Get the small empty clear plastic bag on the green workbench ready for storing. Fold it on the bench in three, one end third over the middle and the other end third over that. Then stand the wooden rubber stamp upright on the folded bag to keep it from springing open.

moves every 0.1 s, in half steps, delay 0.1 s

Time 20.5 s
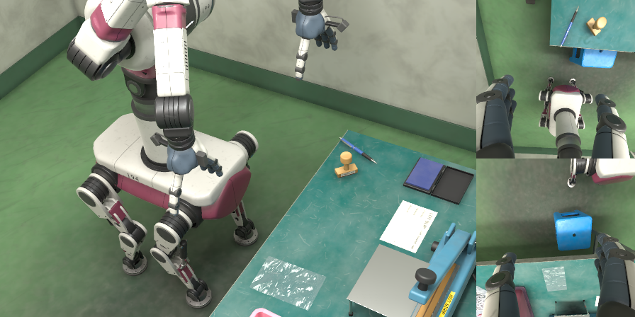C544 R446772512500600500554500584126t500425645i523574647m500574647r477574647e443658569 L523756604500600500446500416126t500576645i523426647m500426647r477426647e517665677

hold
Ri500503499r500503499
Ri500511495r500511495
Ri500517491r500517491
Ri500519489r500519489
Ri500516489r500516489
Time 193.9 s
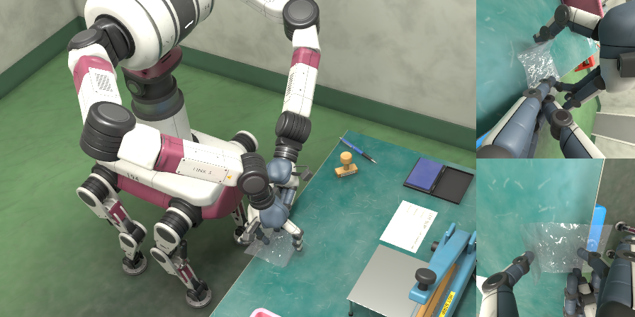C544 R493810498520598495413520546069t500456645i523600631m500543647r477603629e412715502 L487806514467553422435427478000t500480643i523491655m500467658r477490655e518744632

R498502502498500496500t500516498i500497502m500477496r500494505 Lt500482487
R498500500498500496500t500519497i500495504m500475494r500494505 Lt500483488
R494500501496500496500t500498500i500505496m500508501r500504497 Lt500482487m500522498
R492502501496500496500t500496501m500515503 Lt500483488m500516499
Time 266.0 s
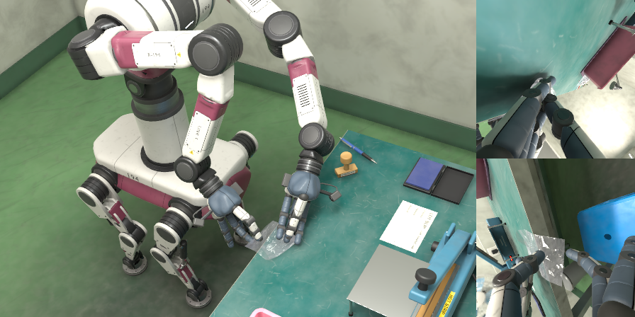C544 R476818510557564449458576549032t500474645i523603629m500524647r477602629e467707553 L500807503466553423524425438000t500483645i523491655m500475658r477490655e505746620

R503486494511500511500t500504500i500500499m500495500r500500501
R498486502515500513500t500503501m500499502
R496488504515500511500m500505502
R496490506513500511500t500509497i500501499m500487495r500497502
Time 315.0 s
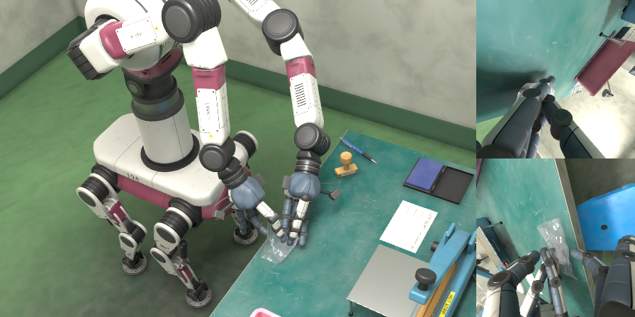C544 R488805504545582463447557563050t500465645i523599632m500533647r477602629e458683552 L502806500474553419530425441000t500480643i523491655m500470658r477491656e505744619

Lm500536493
Lm500538492
Lm500540491
Lm500542490
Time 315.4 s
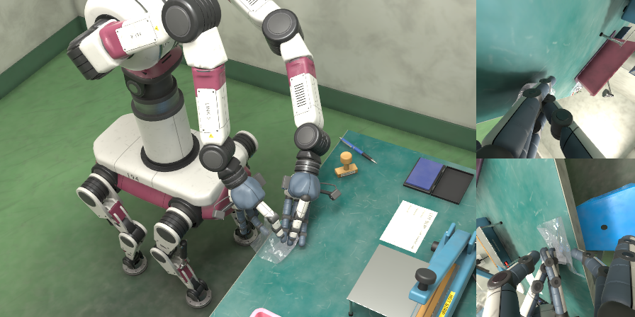C544 R488805504545582463447557563050t500465645i523599632m500533647r477602629e458683552 L502806500474553419530425441000t500481644i523491655m500471658r477491656e505744619

Lm500544489
Lm500546487
Lm500548486
Lm500550485
Lm500551484
Lm500552483
hold
Lm500552482
Lm500553481
hold
Lm500553480
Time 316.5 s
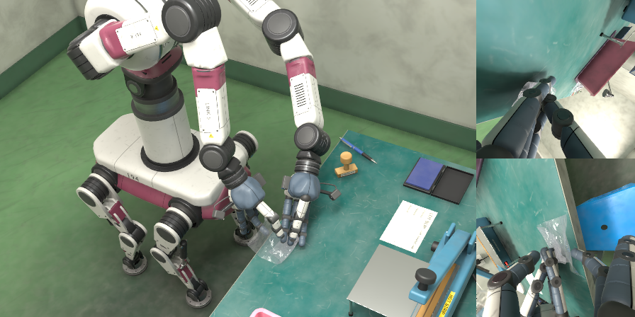C544 R488805504545582463447557563050t500465645i523599632m500533647r477602629e458683552 L502806500474553419530425441000t500483645i523491655m500474658r477491656e505744619

hold
Lm500528494
Lm500514498
Lm500514498
Lm500518498
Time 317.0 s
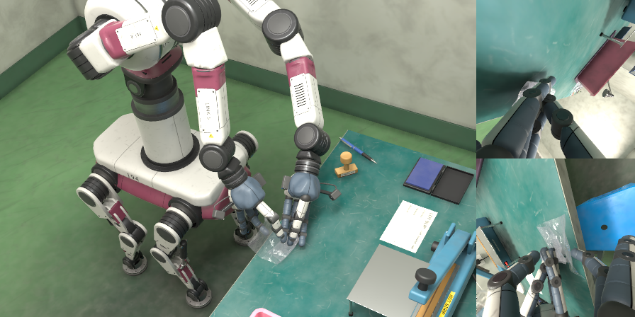C544 R488805504545582463447557563050t500465645i523599632m500533647r477602629e458683552 L502806500474553419530425441000t500481644i523491655m500471658r477491656e505744619

Lm500522497
Lt500485490m500525497
Lm500528496
Lm500530495
Lt500485490m500532494
Lm500534494
Lm500536493
Lm500538491
Lm500540490
Lm500542489
Lm500544488
Lm500546487
Lm500547486
Lm500550485
Lm500551484
Lm500551483
Lt500483489m500552483
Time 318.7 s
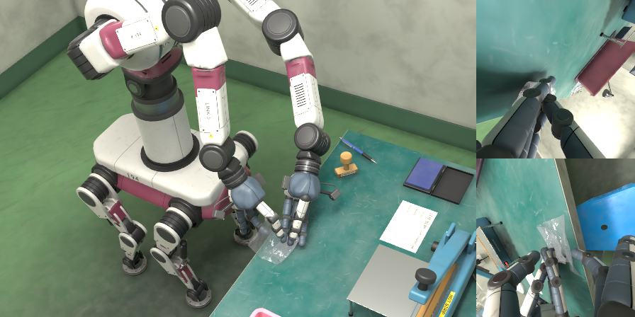C544 R488805504545582463447557563050t500465645i523599632m500533647r477602629e458683552 L502806500474553419530425441000t500483645i523491655m500474658r477491656e505744619

Lm500552482
hold
Lm500553481
hold
Lm500534492
Lm500520497
Lm500523496
Lm500526495
Lt500483489m500529495
Lt500484490m500532494
L500500500t500484489m500534493
L500498500t500485490m500537492
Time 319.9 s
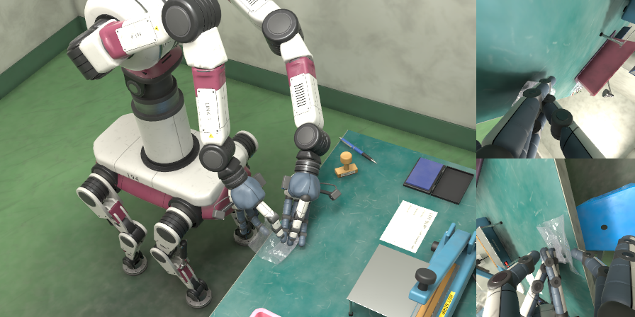C544 R488805504545582463447557563050t500465645i523599632m500533647r477602629e458683552 L502806500474553419530425441000t500481644i523491655m500471658r477491656e505744619

L500496502m500539491
L500492502m500541490
L500492500t500483489m500521497
L500494500t500484489m500514498
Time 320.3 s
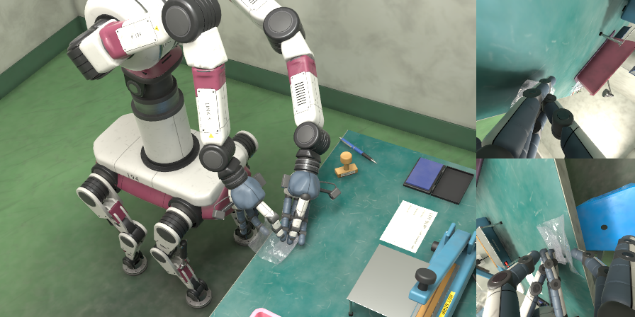C544 R488805504545582463447557563050t500465645i523599632m500533647r477602629e458683552 L502805500474553419530425441000t500482645i523491655m500472658r477491656e506743620

Lt500483489m500513499
Lt500485490m500514499
hold
hold
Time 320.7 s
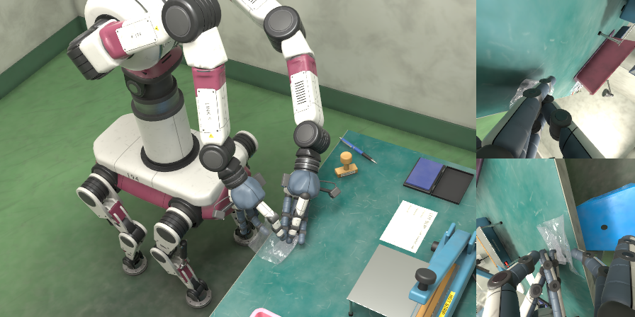C544 R488805504545582463447557563050t500465645i523599632m500533647r477602629e458683552 L502805500474553419530425441000t500478642i523491655m500466658r477491656e506742620

hold
hold
Lm500516499
Lm500517499
hold
Lm500517499
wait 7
R502500498
R504500496
R506498497
R506498497
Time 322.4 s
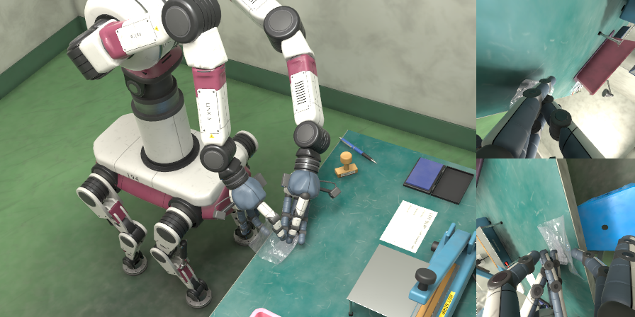C544 R488805503545582463447557563050t500465645i523599632m500533647r477602629e458683552 L502805500474553419530425441000t500478642i523491655m500466658r477491656e506742620

R506498497
R506500495
R506500495
R506498497
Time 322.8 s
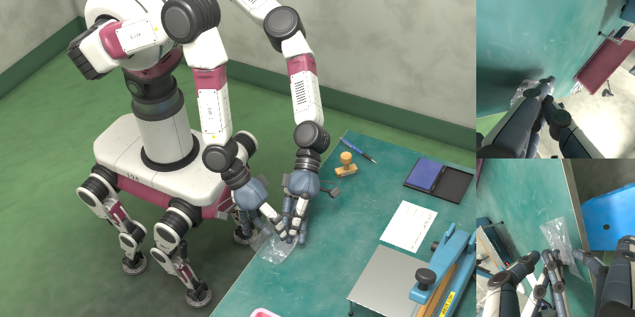C544 R490805502545582463447557563051t500465645i523599632m500534647r477602629e458683551 L502805500474553419530425441000t500478642i523491655m500466658r477491656e506742620

hold
R504500498m500498499
Rm500497499
hold
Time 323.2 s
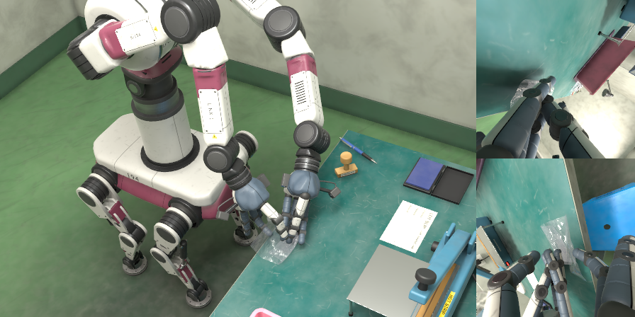C544 R490805502545582463447557563052t500465645i523599632m500535647r477602629e457683551 L502805500474553419530425441000t500478642i523491655m500466658r477491656e506742620

Rm500496500
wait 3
R504500498
R506500499
R508500497m500497500
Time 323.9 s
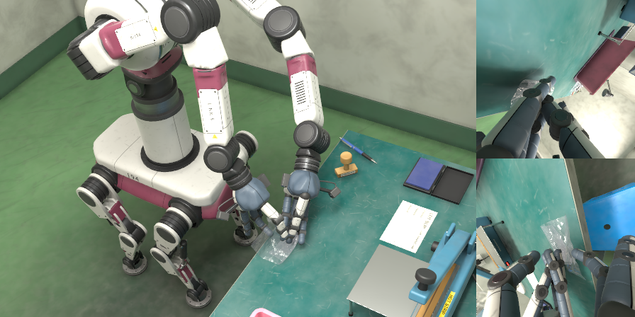C544 R490805502544582463447557563051t500465645i523599632m500534646r477602629e457683551 L502805500474553419530425441000t500478642i523491655m500466658r477491656e506742620

R510500497
R512500497
R514500495m500495500
R516500495m500494500 Lt500488491m500516500
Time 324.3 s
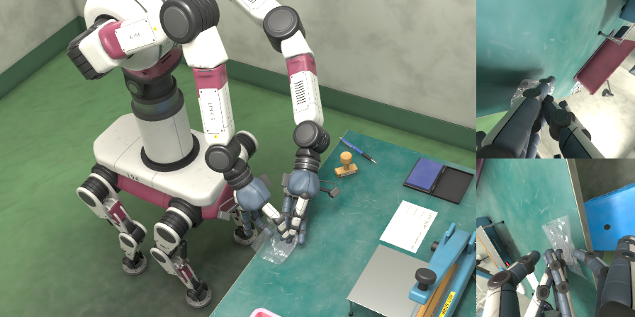C544 R491804501544582463446556563053t500465645i523599632m500536646r477602629e457683551 L502804500474553419530425441000t500478642i523491655m500466658r477491656e506742620

R518500498
R516502497m500491501
Rm500489501 Lm500515499
Rm500488500 Lt500485489
Rm500486500
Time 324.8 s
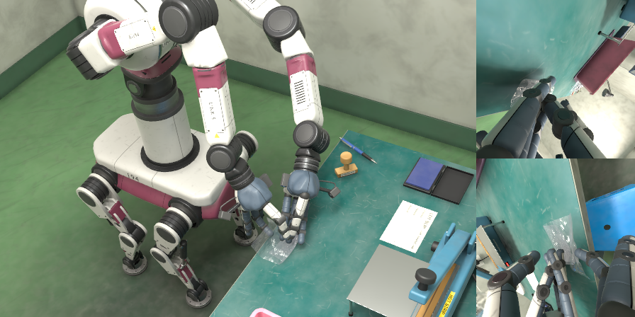C544 R491804501543583464446556563055t500466645i523599632m500538647r477602629e457682551 L502804501474553419530425441000t500481644i523491655m500467658r477491656e506742620

Rm500486500 Lt500485488
Rm500485500 Lt500485487m500513500
R514504499m500484499
R510504501m500483499 Lt500485486m500511500
R506504503 Lt500481482
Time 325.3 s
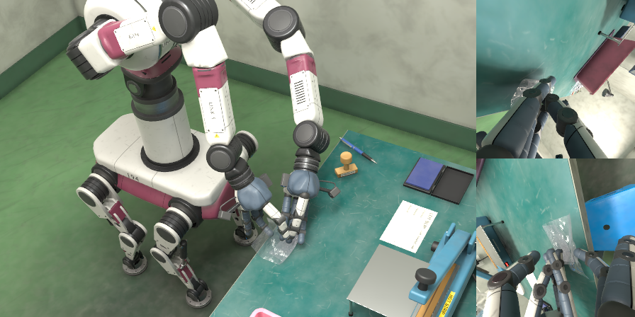C544 R491804501543583464446556563054t500466645i523599632m500537647r477602629e457682551 L501804501474553419530425441000t500482643i523491655m500469658r477491656e506742620

R502502502m500484498 Lt500483483m500509500
R500502502m500485498 Lt500487487m500508500
R500502500m500488498 Lt500486486m500508500
Rm500491499
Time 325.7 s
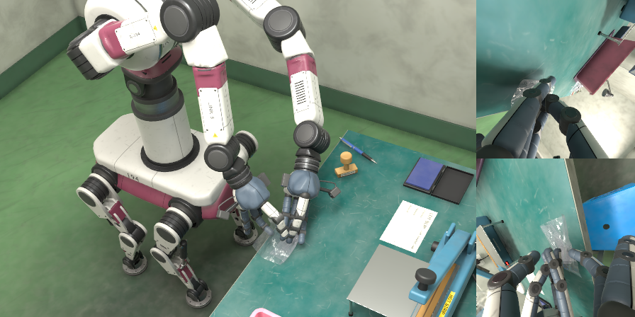C544 R490804502544582464446557563044t500466645i523599632m500527646r477602629e457682551 L502804500474553419530425441000t500480641i523491655m500467658r477491656e506742620

R502502498m500495499 Lt500487488
Rm500499500 Lt500486488m500509500
Rm500502500 Lt500485489m500510500
Rm500504501
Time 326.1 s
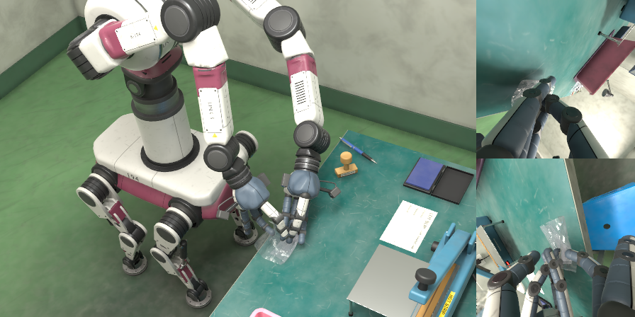C544 R490804502545582463447557563040t500465645i523599632m500523645r477602629e457683552 L502805500474553419530425441000t500480641i523491655m500467658r477491656e506742620

Rm500506501 Lt500484489m500511500
Rm500507501 Lt500484489
Rm500508501 Lt500484489m500512500
Rm500507501 Lt500484489m500514500
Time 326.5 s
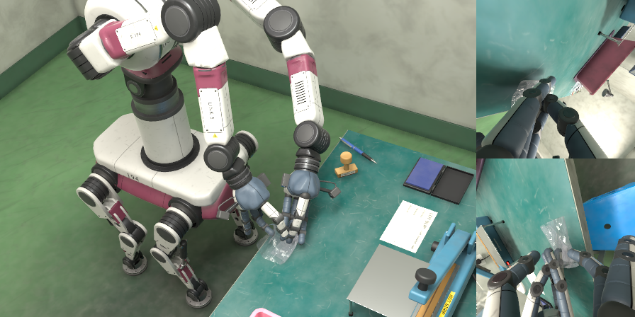C544 R490804502545582463447557563045t500465645i523599632m500528646r477602629e458683552 L502805500474553419530425441000t500479642i523491655m500466658r477491656e506742620

Rm500506501 Lt500480485m500513500
Rm500503500 Lt500481486m500515500
Rm500501500 Lm500519499
Rm500499500 Lt500484489m500524498
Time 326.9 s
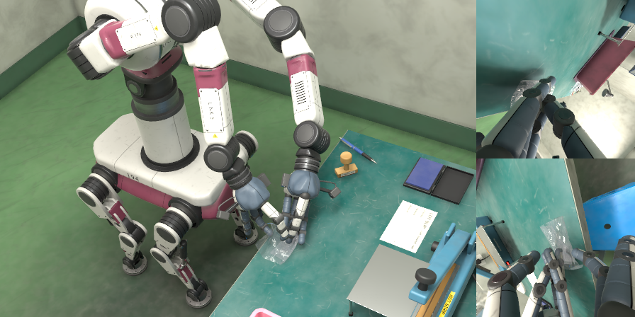C544 R491804502545582463447557563051t500465645i523599632m500534647r477602629e458683552 L502805500474553419530425441000t500477642i523491655m500464658r477491656e506742620

Lt500483488m500527498
Lt500483488m500521499
Lm500518499
Lt500486490m500517499
Lt500486490m500519499
Lm500523499
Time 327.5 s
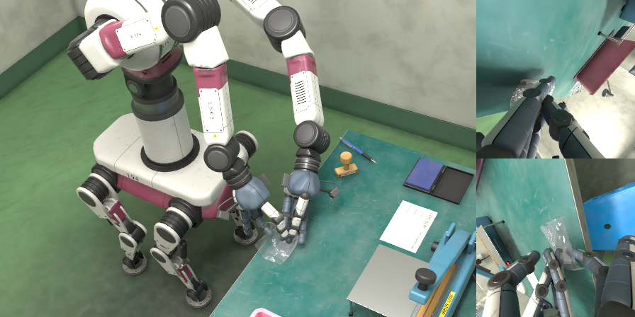C544 R490804502545582463447557563050t500465645i523599632m500533647r477602629e458683552 L502805500474553419530425441000t500478643i523491655m500464658r477491656e506742620

Lt500483488
Lt500485489m500518499
Lt500485489m500516499
Lt500484488
Lt500484489m500519499
Lm500518499
hold
Lt500483488
hold
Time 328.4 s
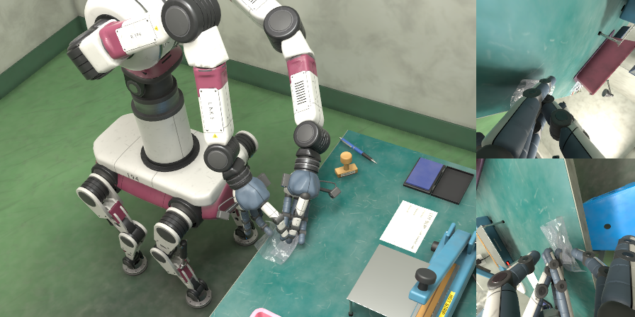C544 R490804502545582463447557563050t500465645i523599632m500533647r477602629e458683552 L502805500474553419530425441000t500479643i523491655m500465658r477491656e506742620

Lt500485489
hold
Lt500483488
hold
Lt500484489
Lt500483488
Lt500484489
Lt500483488
Lt500484489
L502498498t500483488
L502496498t500484489
L500494498t500483488
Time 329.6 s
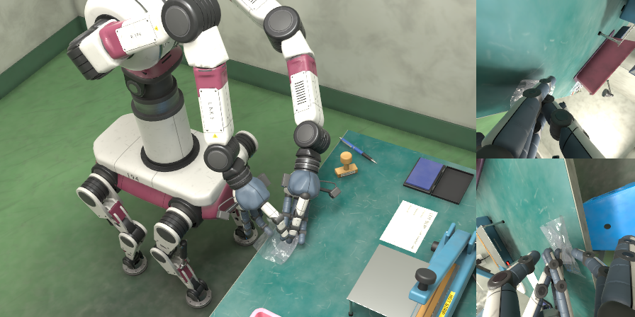C544 R490804502545582463447557563050t500465645i523599632m500533647r477602629e458683552 L502804500474553419530425441000t500479643i523491655m500465658r477491656e506742620

L500494500t500484489
L502494498t500484488m500517500
L504492498t500485488
L502492498t500486488m500515500
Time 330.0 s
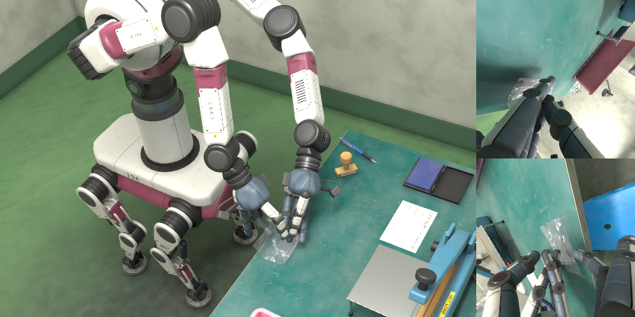C544 R491804502545582463447557563050t500465645i523599632m500533647r477602629e458683552 L502803500474553419530425441000t500479643i523491655m500465658r477491656e506741619

Lt500487488
L502496500t500486487m500514500
Lt500486486
Lt500485485m500512500r500502499
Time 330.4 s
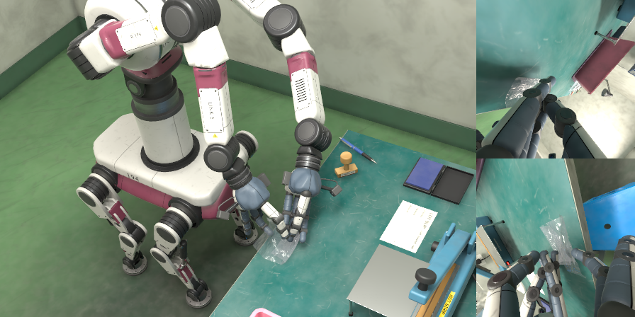C544 R491804502545581463447557563050t500465645i523599632m500533647r477602629e458683552 L503802500474553420530425441000t500479642i523491655m500466658r477490656e506741619

Lt500484484
Lt500488488m500511500r500503499
hold
Lt500486487m500511500r500504499
Lm500510500
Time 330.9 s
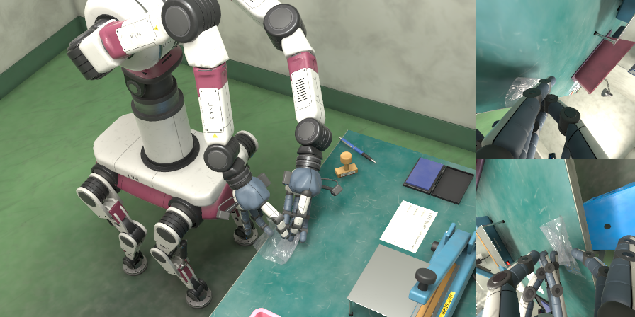C544 R491804502545581463447557563051t500465645i523599632m500533647r477602629e458683552 L503802500474553419530425441000t500479641i523491655m500466658r477489655e507740619

Lt500487488m500509500
Lr500505499
Lt500485488m500510500
Rt500501500 Lt500485489m500511500
Lt500484489m500512500
hold
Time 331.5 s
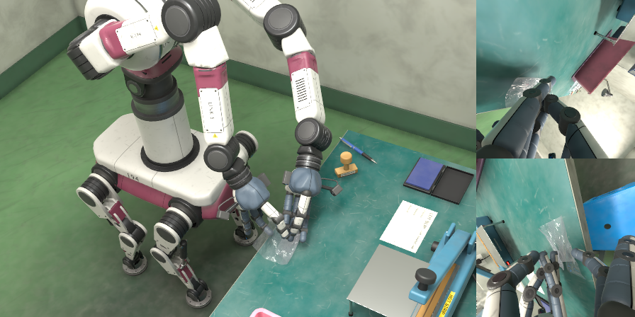C544 R491804502545581463447557563051t500465645i523599632m500533647r477602629e458683552 L503802500474553420530425441000t500479641i523491655m500466658r477491655e507740619

Rt500502499 Lt500483488m500513500
Lt500484488
L500500500t500485489m500514500
L500502500500498502500m500516499
Rt500502500 L502504500501496506500t500486490
L502506500503494508500
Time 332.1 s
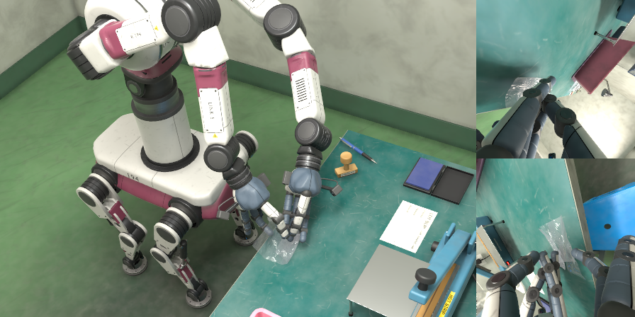C544 R491804502545581463447557563051t500465644i523599632m500533647r477602629e458683552 L503802500474553419531425441000t500479642i523491655m500465658r477491655e507741619

L502508500503492510500t500484489m500517499
L502508500503490514500t500484490m500518499
L504506500505488516500m500519499
L506506499506486519500t500485490m500518499
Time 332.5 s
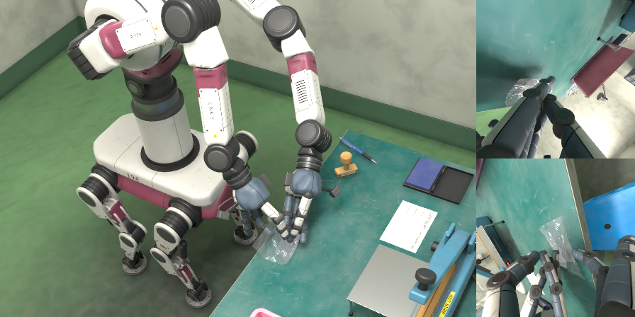C544 R490804502545582463447557563050t500465645i523599632m500533647r477602629e458683552 L503804500474553419540429441000t500480643i523491655m500466658r477492655e506742619

L506506499506484521500t500486491m500518499r500502500
L504506500506484521500e498508502
L504506500506486521500r500499500
Rt500500501 L504506500506486521500t500487491r500498500
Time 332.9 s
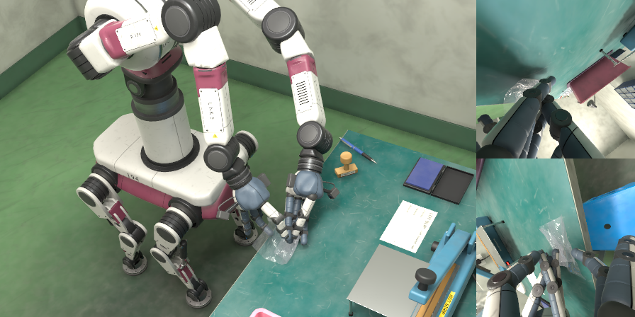C544 R490805502545582463447557563050t500466645i523599632m500533647r477602629e458683552 L504805500476553419556439444000t500479643i523491655m500465658r477493655e505742619

L502506500506484521500
Rt500499500 L504506502506484521500t500486491
L504504502505488516500
L504502500503492510500m500516499
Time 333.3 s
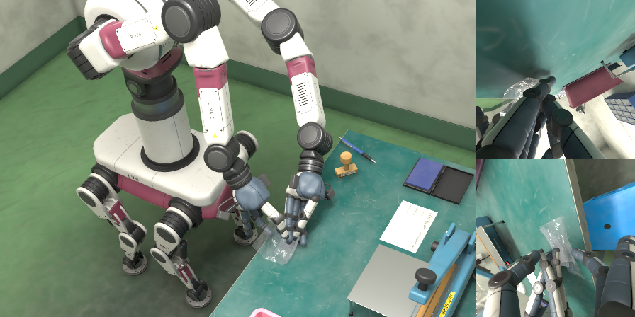C544 R490805502545582463447557563050t500466645i523599632m500533647r477602629e458683552 L505806500476553419570451448000t500480643i523491655m500466658r477491655e505743619

L502502500501496506500m500518499
hold
hold
hold
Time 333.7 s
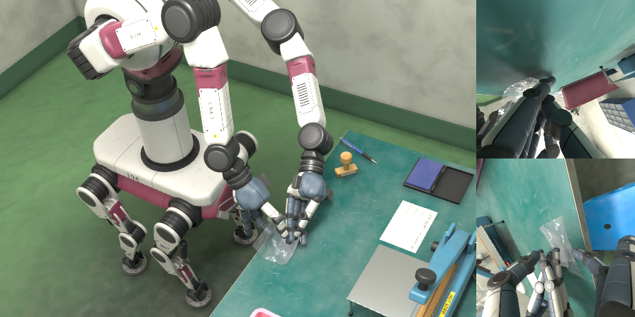C544 R491804502545582463447557563050t500465645i523599632m500533647r477602629e458683552 L506807500477553418575456450000t500479643i523491655m500466658r477491655e505743619

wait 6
R502500500
R504500500
R506500501
R508500499
R508500499
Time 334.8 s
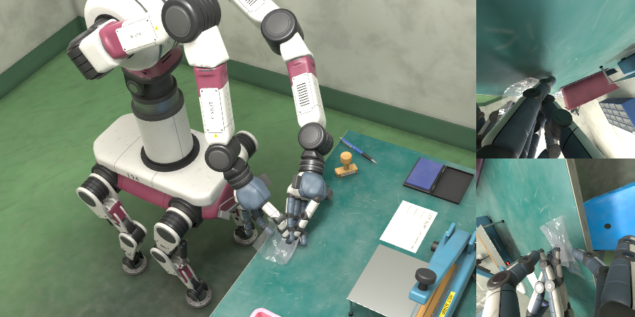C544 R491804502544582463447557563051t500465645i523599632m500534647r477602629e458683552 L506806500477553418575456450000t500479643i523491655m500466658r477491655e505743619

R510498499
R510498499m500497499 Lt500487490m500517499
R510498499
R510500499m500494499 Lt500487490m500514500
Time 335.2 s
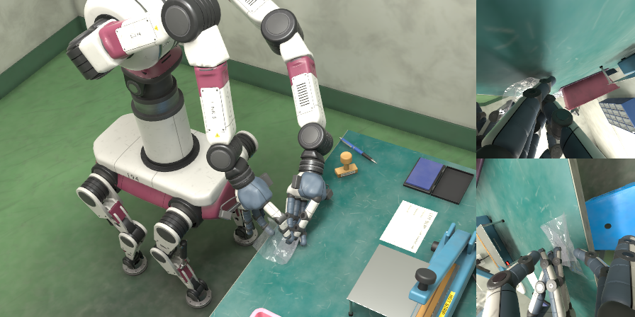C544 R492804502544582463447557563054t500465645i523599632m500537647r477602629e458683552 L505806500477553418575456450000t500480643i523491655m500466658r477491655e505743619

R510500501m500493500 Lt500486488m500515500
Rm500492500 Lt500486487
Rm500491500 Lm500512500
Rm500491500 Lt500487487
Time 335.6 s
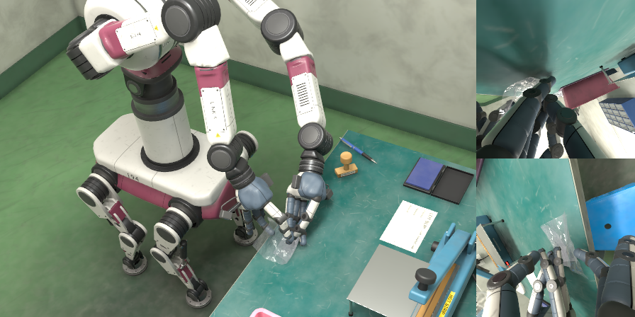C544 R492804502544582463446557563054t500466645i523599632m500537646r477602629e458683552 L505806500477553418575456450000t500479642i523491655m500467658r477491655e505743619

Rm500490500 Lt500487487m500511500
Rm500490500 Lt500488488
Rm500489499 Lt500485486
Rm500489499 Lt500483485m500509500
Rm500488499 Lt500487489
Lt500486487m500509500
Rm500488499 Lt500487489m500509500
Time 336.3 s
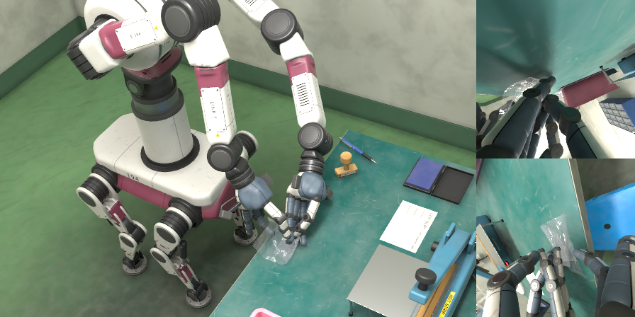C544 R492804502544582464446556563052t500466645i523599632m500535647r477602629e458683552 L505806500477553418575456450000t500480640i523491655m500466658r477491655e505743619

Rm500487499 Lm500508500
Lt500487488m500508499
Rm500486499 Lt500488489m500508499
Lm500508499
Rm500486498 Lm500509498
Lt500487490m500509498
Rm500486498 Lt500488490m500507498
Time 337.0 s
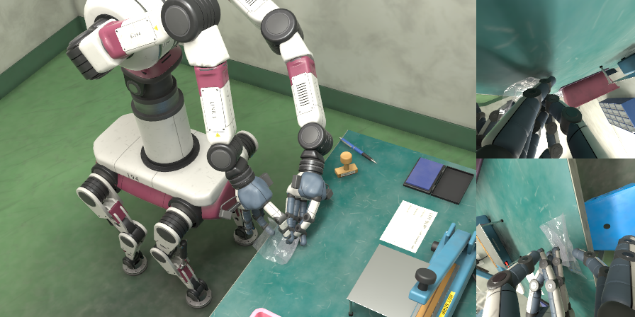C544 R492804502544582464446556563052t500466645i523599632m500535647r477602629e458683552 L505806500477553418575456450000t500479640i523491655m500468658r477491655e505743619

Lt500492493m500510498
Rm500485498 Lt500492493m500511498
Lm500511499
Lt500491492
Rm500485497 Lm500510500
Lt500493493
Rm500484497 Lt500493492
R510498497 L502500500t500492492
R508498499 L502498500t500493493m500510500
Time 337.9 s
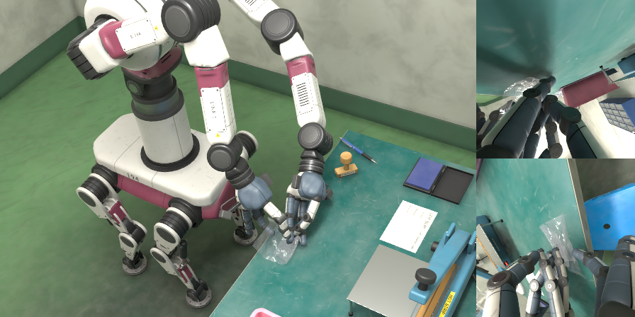C544 R492805502544582464446556563051t500466645i523599632m500534647r477602629e458683552 L505806500477553418575456450000t500477637i523491655m500468656r477491655e505743619

R506498499 L504496500t500493493
R502500498 L506494503t500491491m500512500
R500500500 L508492503m500511500
R500500500 L510490503500502498500m500510500
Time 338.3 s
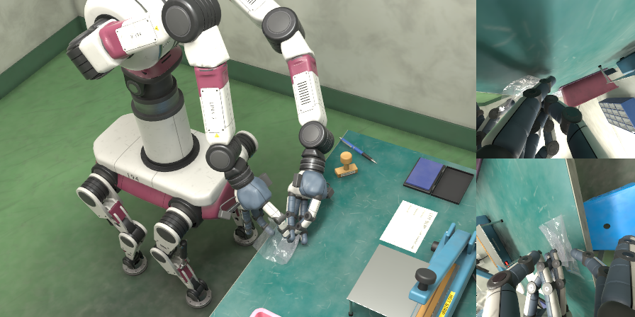C544 R491805503544582464446557563048t500465645i523599632m500531646r477602629e458683552 L506805501477553418575456450000t500477637i523491655m500468657r477491655e505742619

R500500498 L512490503499504494500t500493493m500511499
Rm500491498 L518490504497508490500t500491492m500510499
Rm500494499 L520492502497510488500t500493494
Rm500498500 L522492502497510488500t500491493m500509499
